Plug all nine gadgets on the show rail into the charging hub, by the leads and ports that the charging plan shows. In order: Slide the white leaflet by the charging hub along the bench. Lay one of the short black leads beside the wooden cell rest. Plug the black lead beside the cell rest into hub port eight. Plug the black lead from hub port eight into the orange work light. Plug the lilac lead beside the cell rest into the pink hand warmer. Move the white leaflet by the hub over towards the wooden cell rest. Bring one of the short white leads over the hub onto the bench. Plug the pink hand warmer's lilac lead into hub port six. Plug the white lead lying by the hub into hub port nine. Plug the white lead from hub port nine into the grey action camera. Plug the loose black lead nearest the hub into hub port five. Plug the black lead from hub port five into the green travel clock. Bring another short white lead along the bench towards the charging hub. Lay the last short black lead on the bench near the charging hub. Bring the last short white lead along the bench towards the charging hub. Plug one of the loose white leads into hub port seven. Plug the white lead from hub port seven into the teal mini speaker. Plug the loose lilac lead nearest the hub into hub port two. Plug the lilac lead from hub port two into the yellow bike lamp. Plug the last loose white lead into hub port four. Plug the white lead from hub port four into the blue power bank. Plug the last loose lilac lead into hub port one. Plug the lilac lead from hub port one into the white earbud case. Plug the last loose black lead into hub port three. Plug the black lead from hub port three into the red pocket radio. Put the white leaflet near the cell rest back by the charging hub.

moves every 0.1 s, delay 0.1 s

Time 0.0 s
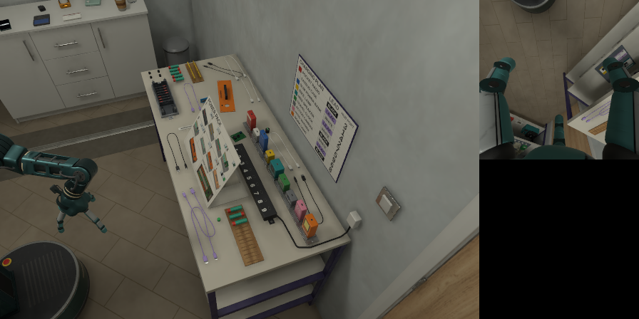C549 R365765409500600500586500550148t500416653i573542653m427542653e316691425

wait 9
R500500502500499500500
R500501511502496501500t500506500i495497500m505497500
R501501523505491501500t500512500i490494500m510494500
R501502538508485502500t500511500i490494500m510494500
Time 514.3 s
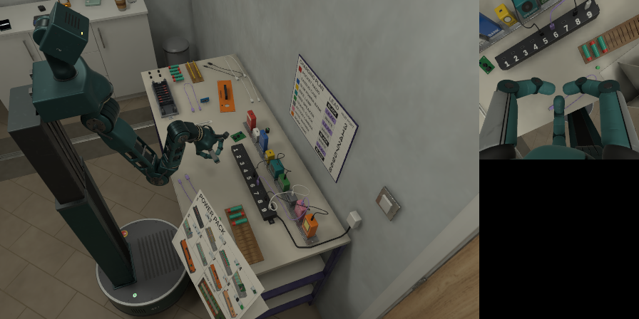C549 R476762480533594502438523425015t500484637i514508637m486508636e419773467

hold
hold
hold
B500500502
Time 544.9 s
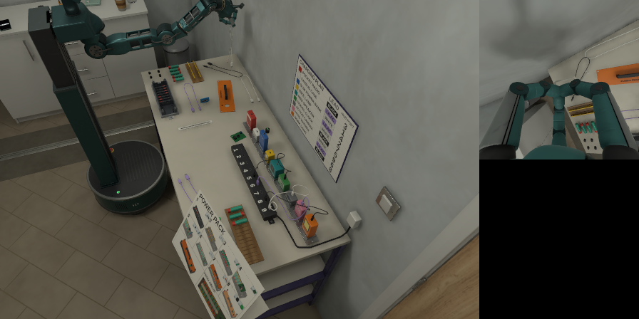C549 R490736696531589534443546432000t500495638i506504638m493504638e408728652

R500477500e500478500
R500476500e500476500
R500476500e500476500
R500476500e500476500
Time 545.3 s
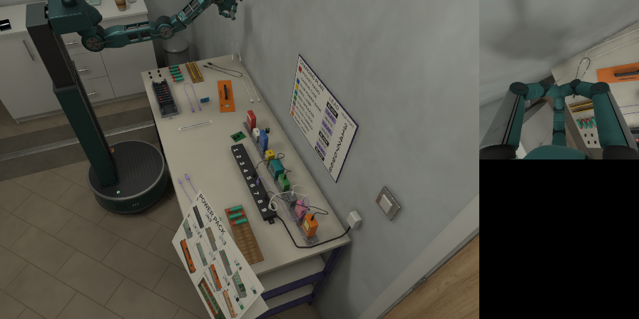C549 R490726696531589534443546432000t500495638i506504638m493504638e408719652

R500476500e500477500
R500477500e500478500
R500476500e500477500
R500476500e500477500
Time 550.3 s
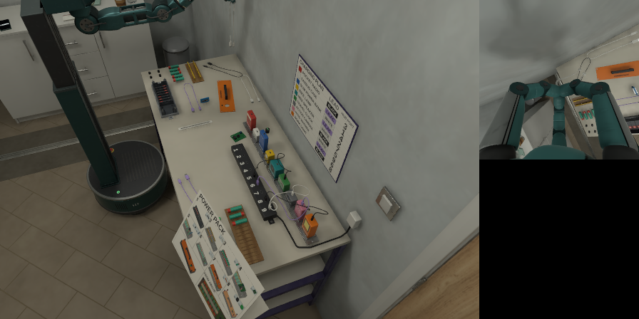C549 R490705696531589534443546432000t500495638i506504638m493504638e408698652

hold
hold
hold
hold
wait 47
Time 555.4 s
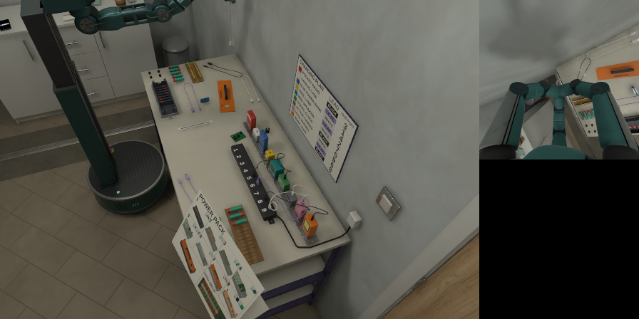C549 R490705696531589534443546432000t500495638i506504638m493504638e408698652

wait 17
R500500498
R500500496
R499501492500501501500
R498501488499501502500
R498501483499502503500
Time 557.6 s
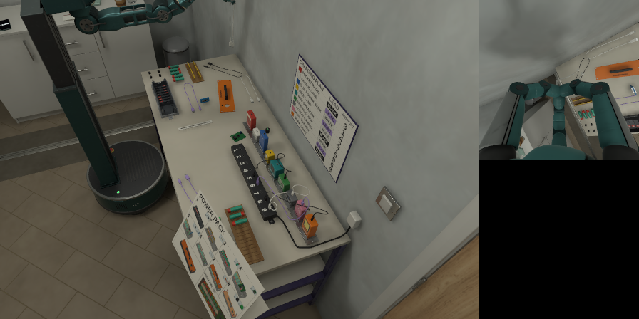C549 R490706693531589533442545432000t500495638i506504638m493504638e408698652

R498500478500502504500
R497502473500503504500
R496502469499503504500
R496503465499503505500
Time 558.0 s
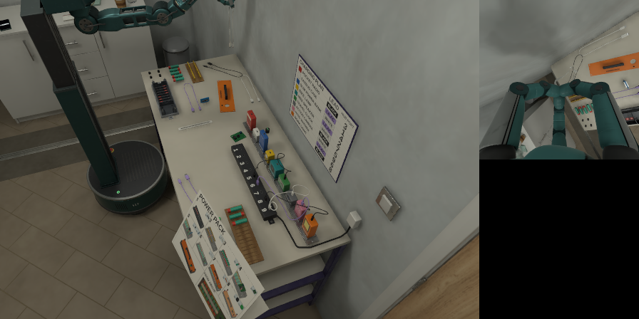C549 R489706684527591532438542434000t500495638i506504638m493504638e409699647

R495504462499503506500
R494505458499504506500
R494505455499505506500
R494504455499506506500
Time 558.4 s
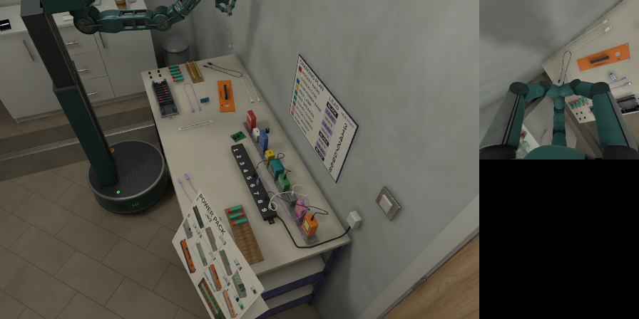C549 R487708667522593529431536437000t500495638i506504638m493504638e410701639

R494505455499506505500
R493506455499506505500
R493507456499506505500
R493507456499506504500
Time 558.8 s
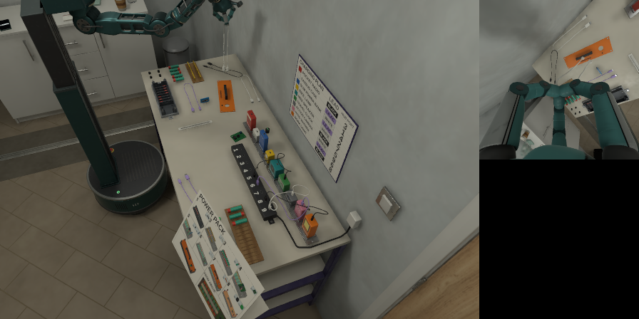C549 R484710648517595527423530443000t500495638i506504638m493504638e409703628

R493507456499506504500
R493508455499506503500
R494508456499507503500
R493509456499507503500
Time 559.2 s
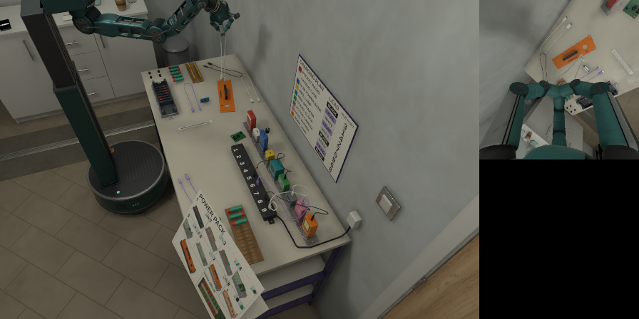C549 R481714630515596524417525450000t500495638i506504638m493504638e408705618

R493509456499507502500
R493510456499507502500
R493510456500508502500
R493511456499508501500
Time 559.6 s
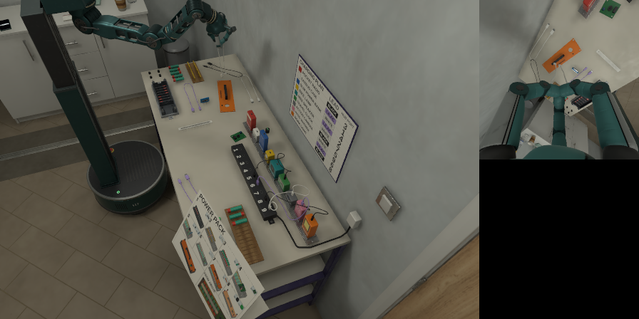C549 R478718611514597522412522459000t500495638i506504638m493504638e406707609

R494511457499508500500
R494511457499508500500
R494512457499509500500
R493512457499509500500m523487476
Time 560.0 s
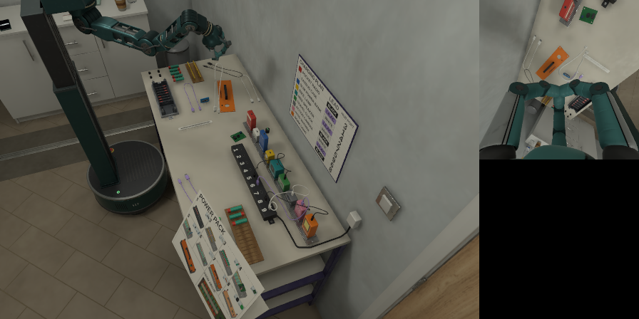C549 R475722593516597519407521469000t500495638i506503638m494503638e402709600

R493513457499509499500
R493514457498509499500
R494515458498509499500t500504496i493496495m507496495
R494514458498509498500t500502497i495497496m505497496
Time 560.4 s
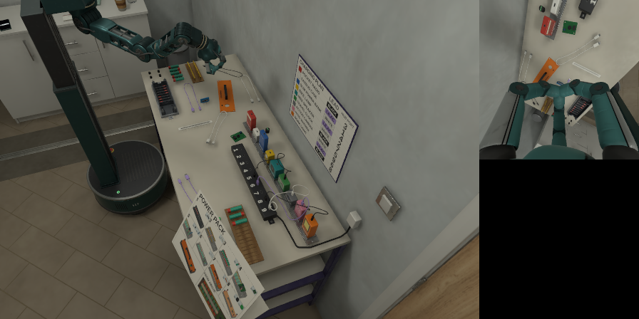C549 R472728575519597515404522481000t500495638i506503638m494503638e397712592

R493514457498509497500t500502497i496498497m504498497
R493515458497510497500t500502497i497498497m503498497
R493515459497510497500t500503497
R494516459497510497500i496498497
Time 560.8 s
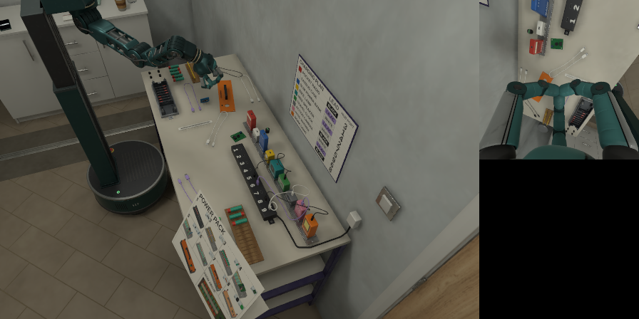C549 R470734557524597510403525494000t500492638i507504638m493504638e393714585

R494516460497509497500t500503497i496498497
R494515463497509497500
R494514466497508497500
R494514471497508497500
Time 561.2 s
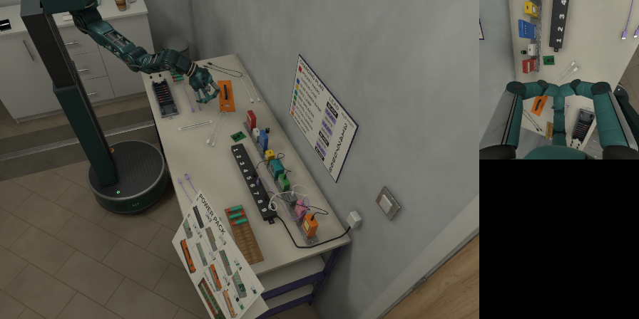C549 R467740540529596502404529506000t500492638i507504638m493504637e388716580

R495514476498507498500i497498497
R497515483498506499500
R498517490499504500500
R500520498500503501500
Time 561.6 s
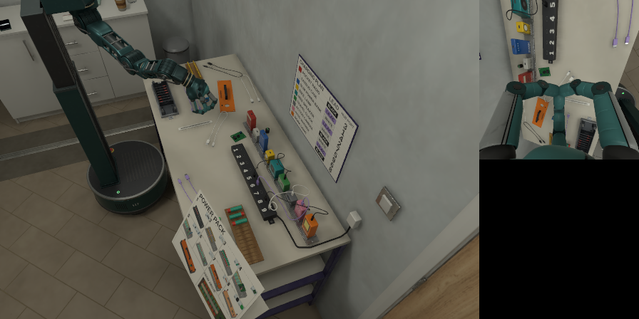C549 R466747531531595497406531514000t500492638i507504637m493504637e385719577

R501522504500502502500
R502524512500501503500t500502497
R503526517501501503500
R505528522502500504500
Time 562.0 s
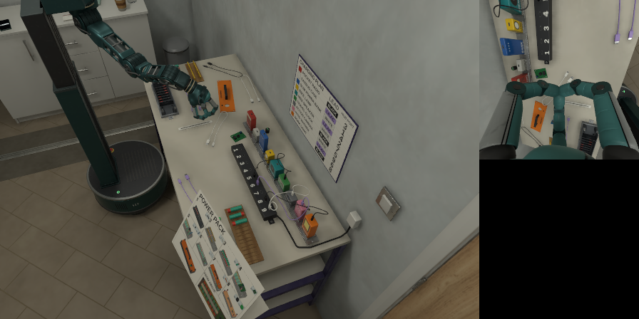C549 R466756533528596497405528516000t500492637i507504637m493504637e385724579

R505531526502500505500
R505534529502500505500m503498498
R505535530502500504500
R506536530501500504500
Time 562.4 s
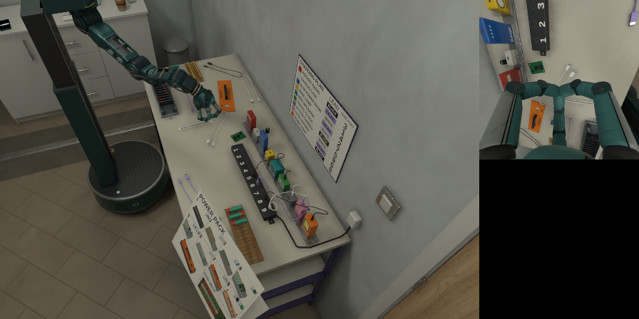C549 R468770544522598500404522517000t500492637i507504637m493504637e387732585

R506536531501500504500
R506536531501500504500
R506535531500500503500
R507535532
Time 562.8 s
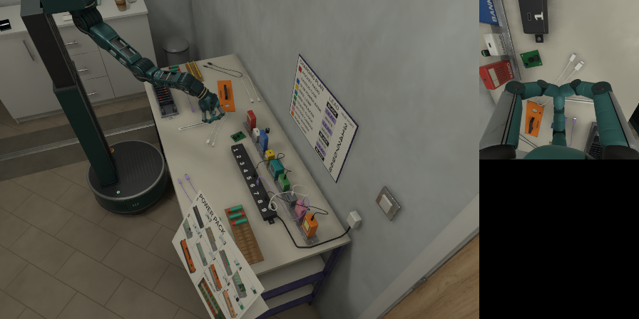C549 R470785557516599501403516517000t500492637i507504637m493504637e388739593

R507534531499500501500
R506534531m502499498
R506532529
R504521519499500500500
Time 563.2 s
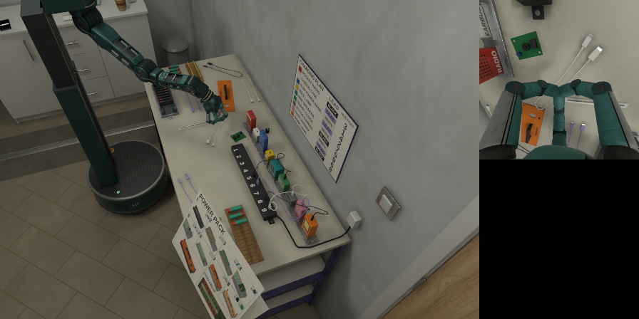C549 R473799570515599500403514517000t500492637i507504637m493504636e388747601

hold
hold
hold
hold
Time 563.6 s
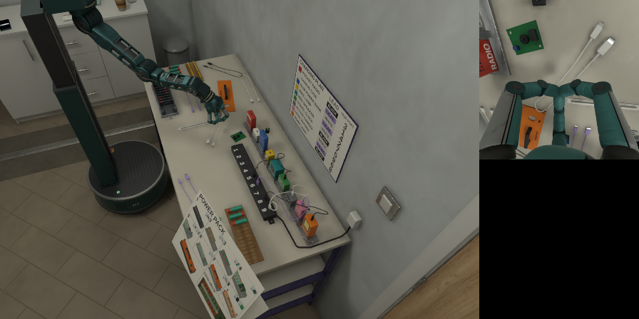C549 R474803573515599499403515517000t500492637i507504637m493504636e388749605

R502511510
R504521520499500499500
R505525524
R505521520499501499500
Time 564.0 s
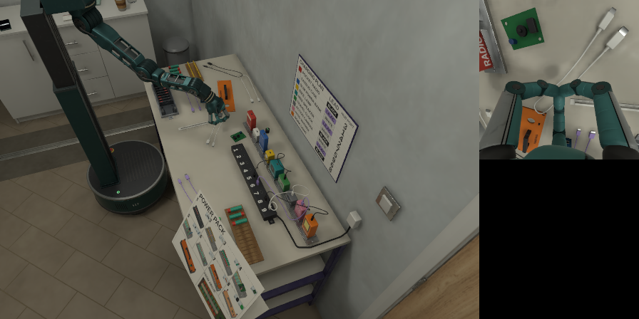C549 R475808578515599499403515517000t500492637i507504637m493504636e388750607

R504517516499501499500
R503514513499500499500
R502510510499500499500m503498498
R501507507499500499500
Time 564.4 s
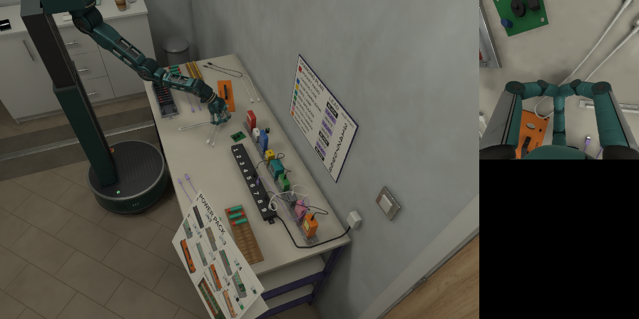C549 R476815585516599498403516517000t500492637i507504637m493504636e388752611

R500504504
hold
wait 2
Rt500501498i499499498m502499498
Rt500496499i504502499m497502499
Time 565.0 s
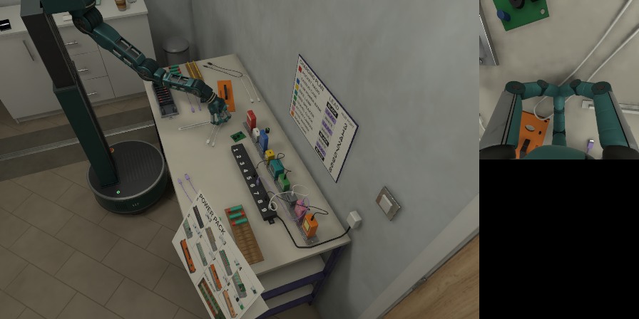C549 R477817586517598497403517517000t500492637i507504637m493504636e388753612

Rt500490500i509505500m491505500
Rt500489501i510506501m490506501
Rt500492500
Rt500497500i503502500m497502501
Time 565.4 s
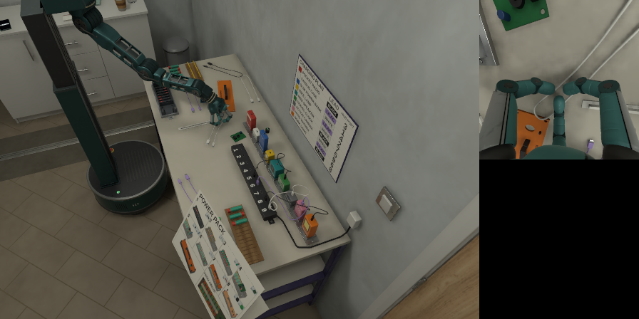C549 R477817586517598497403517517018t500482637i515509637m485509636e388753612

hold
Rt500501500
R500499500i499500500m501499500
R500497500
R499494500t500501500
R498491500
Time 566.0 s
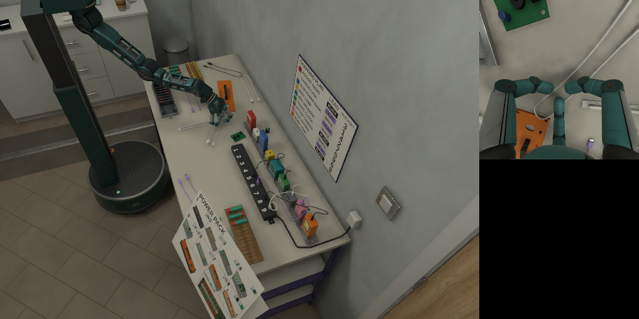C549 R477816586517598497403517517021t500481636i516509636m484509637e388753612

R497485501t500501500i499499500
R496476501
R495475501m501500500
R496481500
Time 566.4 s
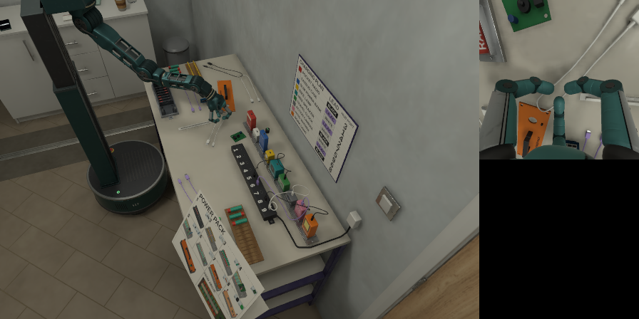C549 R476810586517598497403518517019t500482636i515509636m484509637e386756613

R498489500
hold
hold
hold
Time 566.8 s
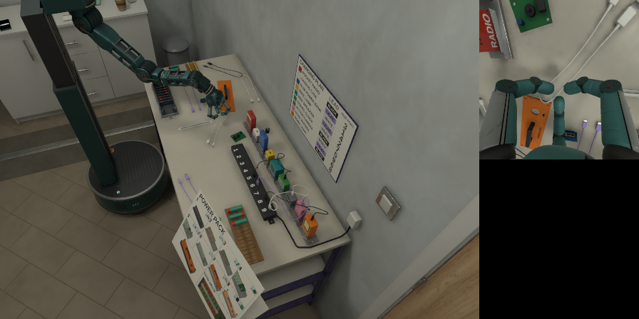C549 R475804586517598497403518517018t500482636i515509636m485509637e385756613

R504497510500498500500t500501499i498499499m502499499
R508494522500496499500t500503498i496498497m504497497
R514491535500493498500t500501499i499499499m501499499
R516489544501492497500t500502499i497498498m503498498
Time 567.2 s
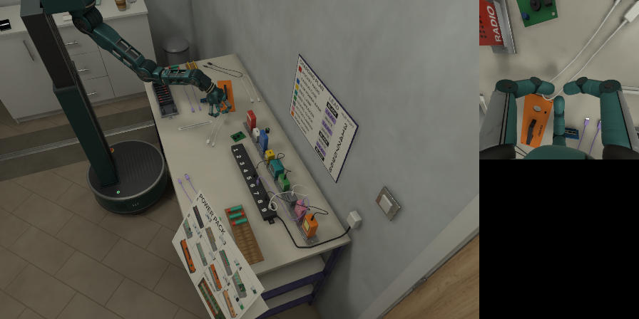C549 R476803590518598497403518515015t500483636i514508635m486508636e386756615

R518486549501491497500t500499502i502501502m498501502
R516486550501491497500
R515486549501491497500t500499501i502501502
R514486550501491496500
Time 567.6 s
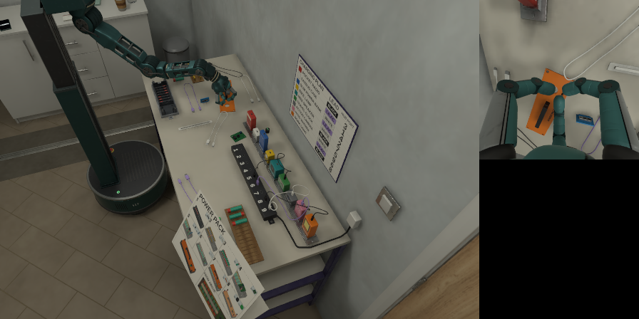C549 R483798610522598500402522503015t500484636i513508636m487508636e389755622

R513484550501491496500
R512484550501491496500
R511483550501491496500
R509484550501492496500
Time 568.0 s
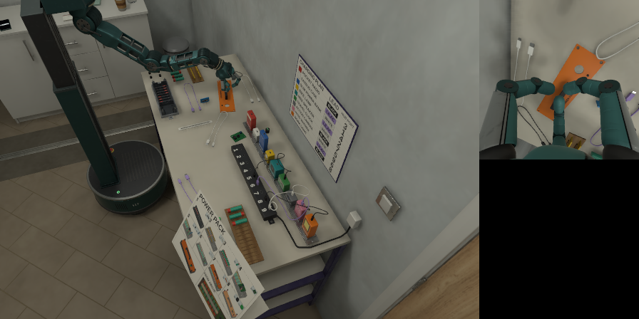C549 R489792631527596505404527490016t500483636i514508636m486508637e392753630

R508484550501492496500
R508483551501492495500
R507483551501492495500
R505483551501492495500
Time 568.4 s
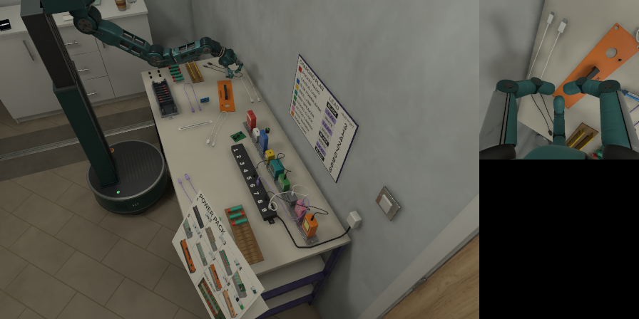C549 R493785652532594509408533479016t500483636i514508636m486508637e394750639

R504482550501492495500
R503482549501492495500
R502483544501493496500
R501486538501494496500
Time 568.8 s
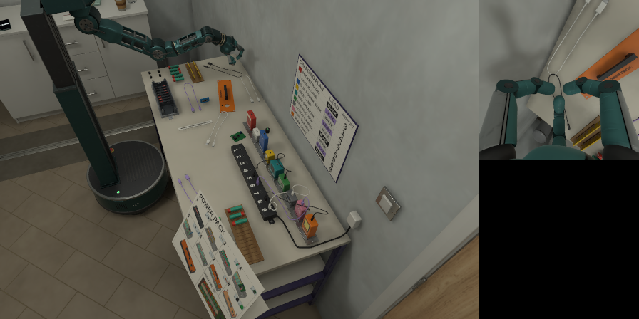C549 R495777673537592514413539469016t500483636i514508636m486508637e395746648

R500490528501495497500
R500492520501497498500
R500495510
R499499503500499499500
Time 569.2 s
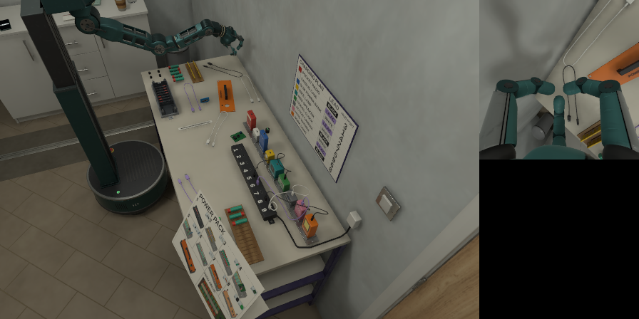C549 R495772686540590517417543464016t500483636i514508636m486508637e396743653

hold
hold
hold
R500503499
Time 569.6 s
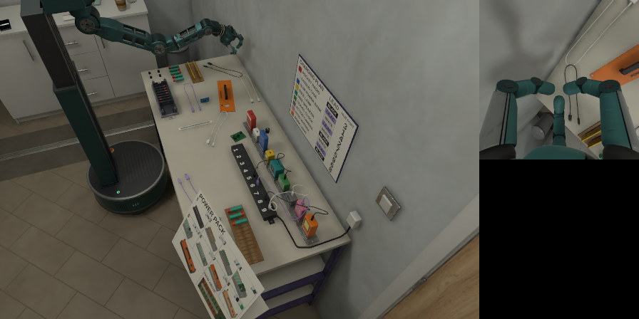C549 R495772687540590518418544463016t500483636i514508636m486508637e395744653

R500510500e500507500
R500517500e500515500
R500523500e500521500
R501526500e500522500
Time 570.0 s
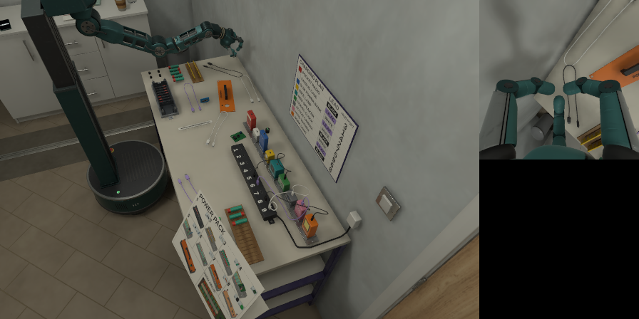C549 R495777686540590518418544463016t500483636i514508636m486508637e395747653

R500525500e500522500
R500520500e500521500
R500519500e500521500
R500520500e501521500
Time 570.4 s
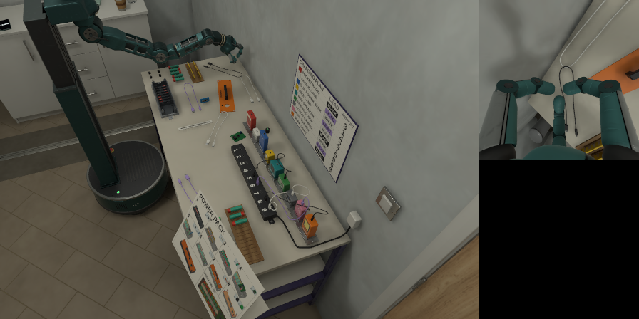C549 R495787686540590518418544463016t500483636i514508636m486508637e395756653

R500521500e500521500
R500521500e500521500
R500521500e500521500
R500521500e500521500
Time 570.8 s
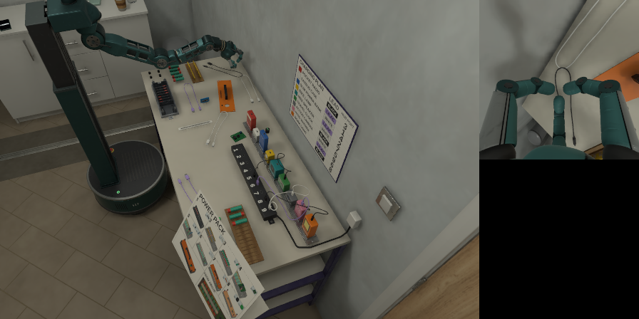C549 R495796686540590518418544463016t500483636i514508636m486508637e395765653

R500521500e500521500
R500520500e500521500
R500520500e500521500
R500517500e501520500
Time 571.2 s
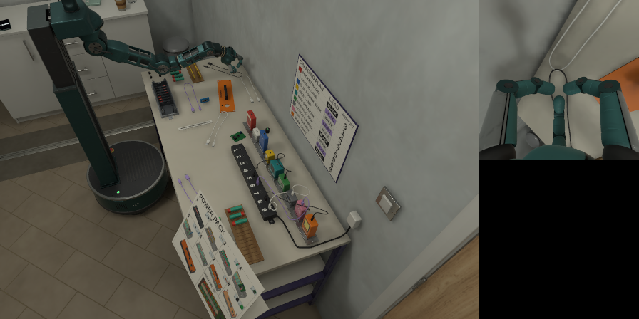C549 R495805686540590518418544463016t500483636i514508636m486508637e395774653

R500511500e501516500
R500504500
R500501500
hold
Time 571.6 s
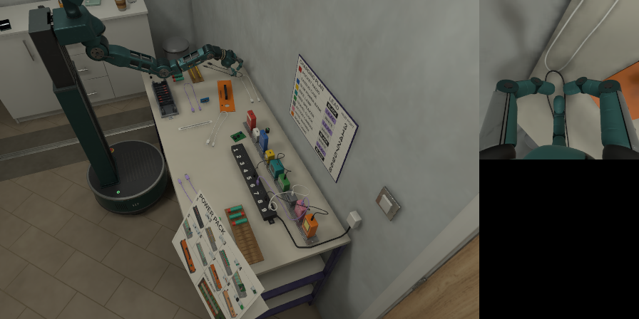C549 R495809686540590518418544463016t500483636i514508636m486508637e396780653

hold
hold
R507511504
R513520508500500501500
R511521507
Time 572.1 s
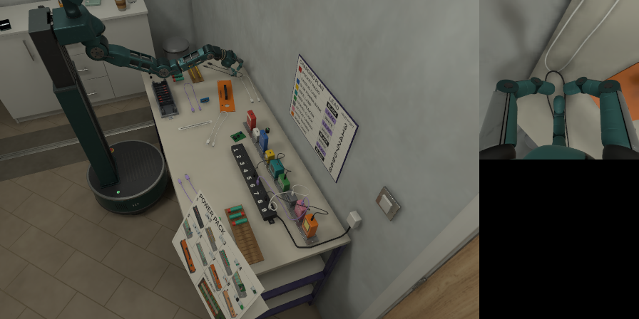C549 R496810687540590518418544463016t500483636i514508636m486508637e396779654

R506517503
R502513501
R501509500
R500508500
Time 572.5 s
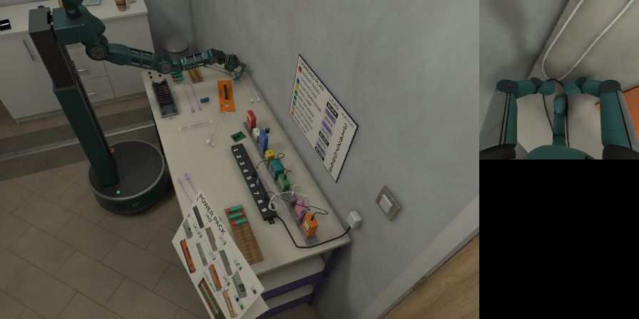C549 R500818689539590518418543463016t500483636i514508636m486508637e399774655

R500509500
R500509500
hold
hold
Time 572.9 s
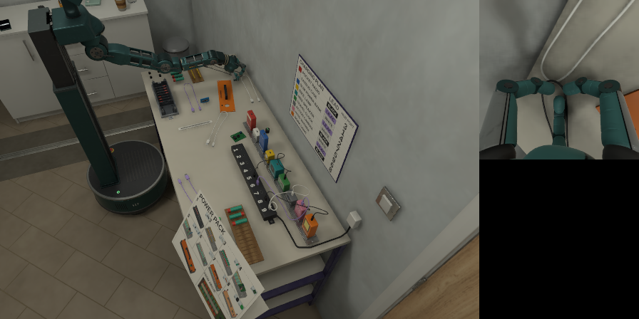C549 R500819689540590518418544463015t500483636i514508636m486508636e399773655

Rt500503500i499499501m502499501
R500509500t500505500i497498501m503498501
R500510500t500505500
Rt500504500i496498500m504498500
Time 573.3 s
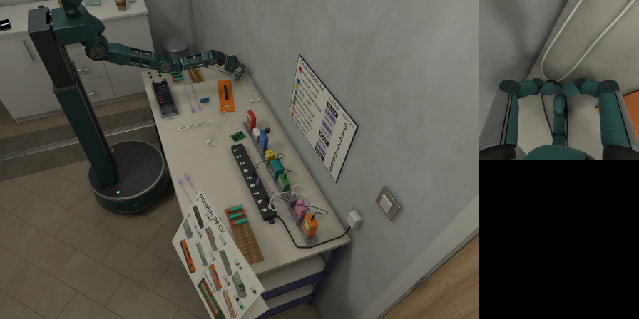C549 R500819689540590518418544463010t500487636i512507636m489507636e399773655

Rt500504500i496498500m504498500
Rt500504500
Rt500504500i496498501m503498501
Rt500505500i496498501m503498501
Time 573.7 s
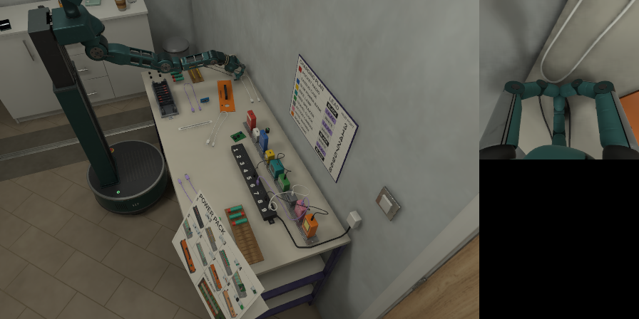C549 R500819689540590518418544463001t500492636i508505636m492505636e399773655

Rt500505500i496498500m504498500
Rt500506500i498499500m505497500
Rt500502499i498499499m502499499
Rt500508493i489494492m510494492
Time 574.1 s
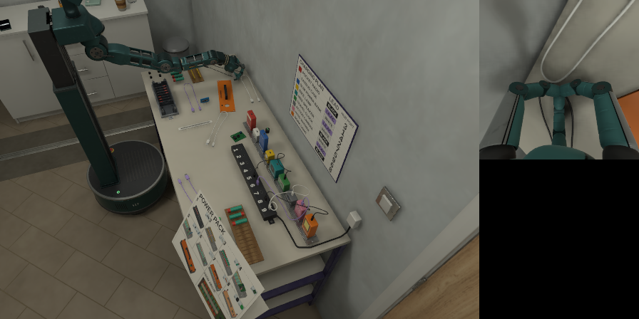C549 R500819689540590518418544463000t500495639i507504638m493504638e399773655

Rt500515487i481489483m518490483
Rt500519483i477487477m523487477
hold
hold
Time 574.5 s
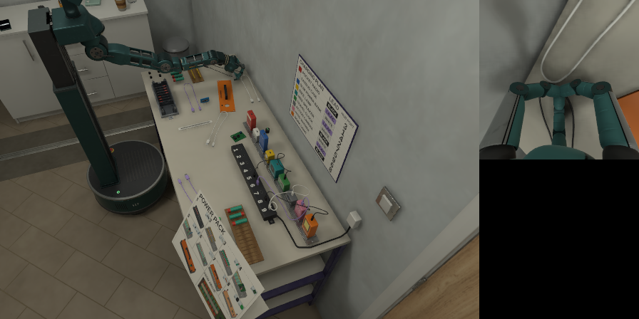C549 R500819689540590518418544463000t500496638i507504637m493504637e399773655

R499507501
R499505501
R499503501
R499500500
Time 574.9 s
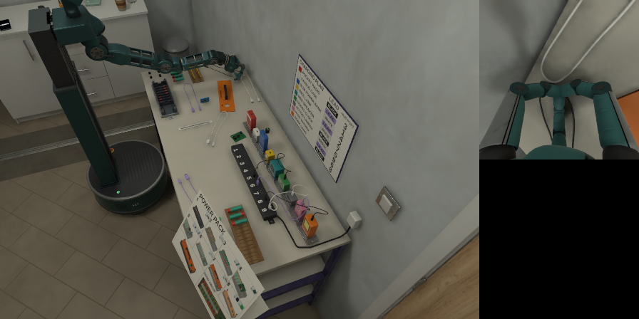C549 R500819689540590518418544463000t500496638i507504637m493504637e399773655

R499496500
R499493500
R498489499t500517484
R498486499
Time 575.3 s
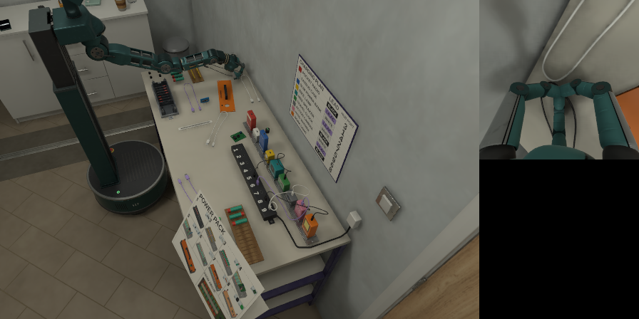C549 R499817689539590518418543463000t500496637i507504637m493504637e398774655

R498484499
R499484499
R499489500
R499493500
